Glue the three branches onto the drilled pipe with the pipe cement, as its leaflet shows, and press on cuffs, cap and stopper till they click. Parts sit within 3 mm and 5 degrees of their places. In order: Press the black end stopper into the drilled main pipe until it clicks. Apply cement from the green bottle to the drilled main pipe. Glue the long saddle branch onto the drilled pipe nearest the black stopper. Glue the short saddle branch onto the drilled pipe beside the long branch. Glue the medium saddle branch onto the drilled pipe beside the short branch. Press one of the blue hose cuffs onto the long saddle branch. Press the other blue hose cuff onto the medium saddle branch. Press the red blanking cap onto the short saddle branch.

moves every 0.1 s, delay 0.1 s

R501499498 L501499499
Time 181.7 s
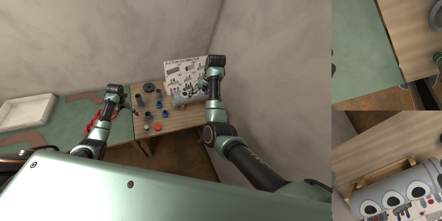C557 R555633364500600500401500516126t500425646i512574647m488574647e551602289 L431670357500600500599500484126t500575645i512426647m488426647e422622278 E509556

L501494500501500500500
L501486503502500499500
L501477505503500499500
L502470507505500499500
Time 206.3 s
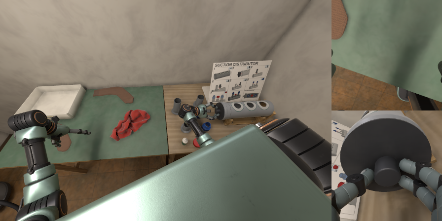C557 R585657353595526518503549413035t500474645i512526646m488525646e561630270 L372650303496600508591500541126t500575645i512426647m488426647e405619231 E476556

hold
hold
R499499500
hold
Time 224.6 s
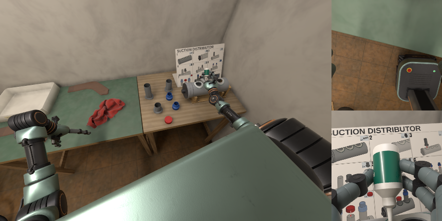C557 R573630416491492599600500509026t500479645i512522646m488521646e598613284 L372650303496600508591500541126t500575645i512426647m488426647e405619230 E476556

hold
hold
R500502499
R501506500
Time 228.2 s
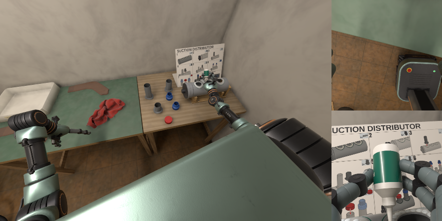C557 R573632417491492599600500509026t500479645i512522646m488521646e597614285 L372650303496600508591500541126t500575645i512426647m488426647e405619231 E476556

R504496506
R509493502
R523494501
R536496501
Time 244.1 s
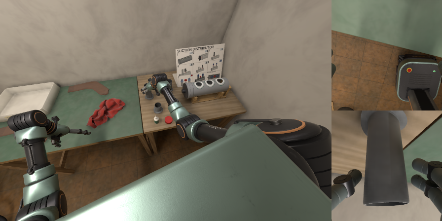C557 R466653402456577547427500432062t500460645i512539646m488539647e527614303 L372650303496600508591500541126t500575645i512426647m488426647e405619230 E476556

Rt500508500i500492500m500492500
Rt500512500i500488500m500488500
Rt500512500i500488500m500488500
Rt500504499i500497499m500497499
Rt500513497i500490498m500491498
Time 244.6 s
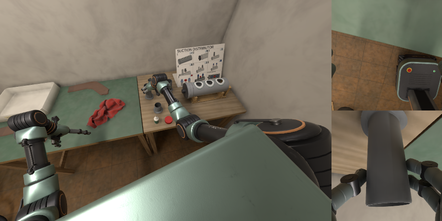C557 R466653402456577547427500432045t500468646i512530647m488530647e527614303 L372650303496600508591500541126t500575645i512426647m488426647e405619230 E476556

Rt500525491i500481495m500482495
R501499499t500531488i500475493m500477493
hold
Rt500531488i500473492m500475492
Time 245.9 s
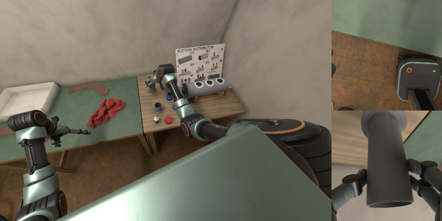C557 R481636405458576549418491444041t500471645i512530646m488529646e536615306 L373650303496600508591500541126t500575645i512426647m488426647e405619230 E476556

R551473504496514504500
R550474503498514503500
R551473503499515502500
R552473502500516501500
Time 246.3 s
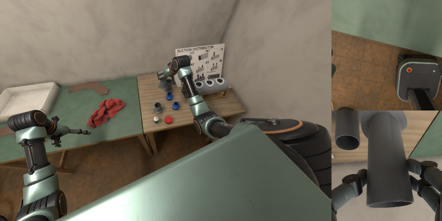C557 R503624407465576555408485463041t500471645i512530646m488529646e552615309 L372650303496600508591500541126t500575645i512426647m488426647e405619230 E476556

R552474501501516500500
R551476500501516499500
R552478499501516498500
R552483497501517497500
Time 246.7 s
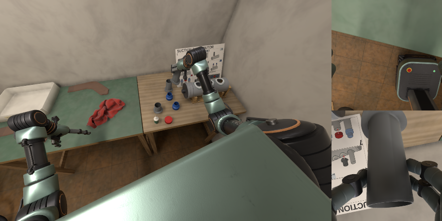C557 R526614407481576562402486487041t500471645i512530646m488529646e568612311 L372650303496600508591500541126t500575645i512426647m488426647e405619230 E476556

R555486496502519496500
R552493494501518496500
R548499493500517496500
R542505493500515496500
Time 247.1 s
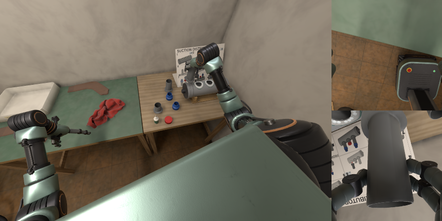C557 R550611406503575566401492514041t500471645i512530646m488529646e585607309 L372650303496600508591500541126t500575645i512426647m488426647e405619230 E476556

R532508494499512497500
R523509495499508498500
R515508496499505498500
R508504497499503499500
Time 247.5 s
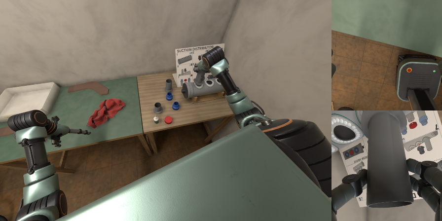C557 R561615404514576564404495527041t500471645i512530646m488529646e591605306 L372650303496600508591500541126t500575645i512426647m488426647e405619230 E476556

hold
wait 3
R500498498
R499498498
R499498498
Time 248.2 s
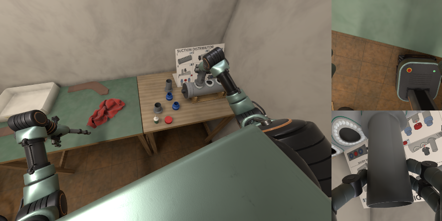C557 R561616404515576563404496528041t500471645i512530646m488529646e591605306 L372650303496600508591500541126t500575645i512426647m488426647e405619230 E476556

hold
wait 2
R500500498
R500502499500500501500
R500503499
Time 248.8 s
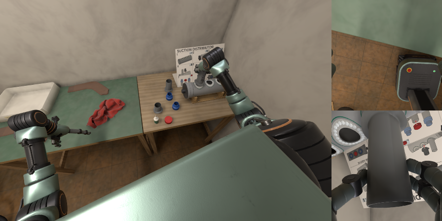C557 R561616403515576563404495528041t500471645i512530646m488529646e591606306 L372650303496600508591500541126t500575645i512426647m488426647e405619230 E476556

R501504499
R501504499
R500504499
R500504498
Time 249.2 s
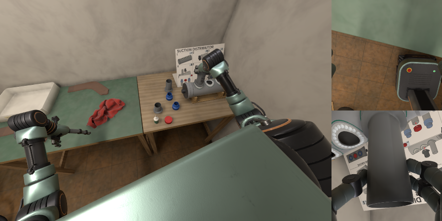C557 R561618404515576563404495528041t500471645i512530646m488529646e591606305 L372650303496600508591500541126t500575645i512426647m488426647e405619230 E476556

R500504498
R500503499
hold
hold
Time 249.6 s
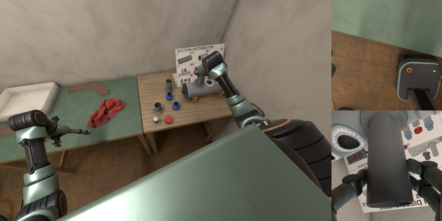C557 R561620404515576563404495528041t500471645i512530646m488529646e591607304 L372650303496600508591500541126t500575645i512426647m488426647e405619230 E476556

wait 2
R500501499
R500503499t500530489i500473491
R500503498
R501503498
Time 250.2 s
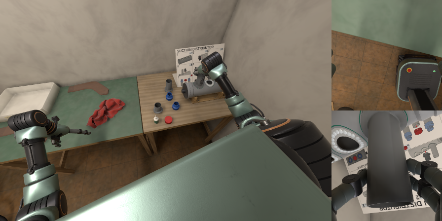C557 R561621404515576563404495528041t500471645i512530646m488529646e591607304 L372650303496600508591500541126t500575645i512426647m488426647e405619230 E476556

R501504499
R501504499
hold
R501500500500500500500
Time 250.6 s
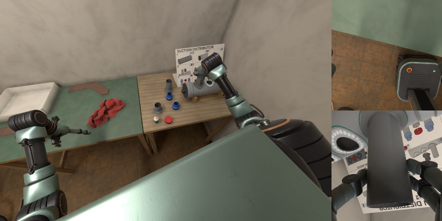C557 R561621404515576564404495528041t500471645i512530646m488529646e591608304 L372650304496600508591500541126t500575645i512426647m488426647e405619231 E476556

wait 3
R501500499
hold
R501499499
R501497499
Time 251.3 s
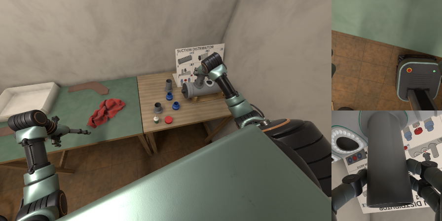C557 R561621404515576563404495528041t500471645i512530646m488529646e591607304 L372650303496600508591500541126t500575645i512426647m488426647e405619231 E476556

R500496499
hold
hold
hold
hold
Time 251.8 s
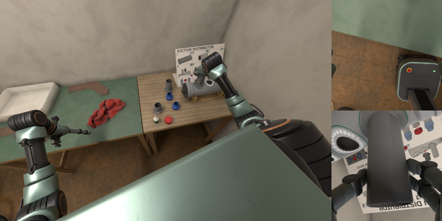C557 R561621404515576563404495528041t500471645i512530646m488528646e591607304 L372650303496600508591500541126t500575645i512426647m488426647e405619230 E476556

hold
R500498499t500524492i500478493m500480494
R500499499t500510498i500491498m500492498
Rt500499500i500501500m500501500
R501499498t500498500i500502500m500502500
Rt500497500i500503500m500503500
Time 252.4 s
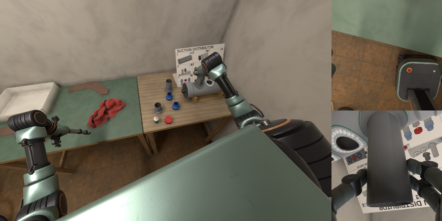C557 R561621404515576563404495528044t500469645i512531646m488530647e591607304 L372650303496600508591500541126t500575645i512426647m488426647e405619230 E476556

R500498497t500496500i500503500m500503500
R499491492t500489500i500511500m500512500
R497483486i500509500m500510500
R495479482499500501500i500506500
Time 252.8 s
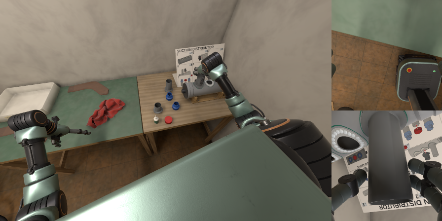C557 R561618402515576564404495528059t500462645i512539647m488538647e593606304 L372650303496600508591500541126t500575645i512426647m488426647e405619230 E476556

R493481481498501503500
R483492482493501508500
R473506483486502515500
R463518486480503520500
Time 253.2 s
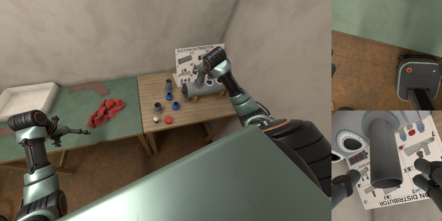C557 R555614394508582557405488530067t500458645i512542647m488542647e591605307 L372649303496600508591500541126t500575645i512426647m488426647e405619231 E476556

R458525489477504522500
R455528491476505521500
R455529491475505519500
R453530490475504517500
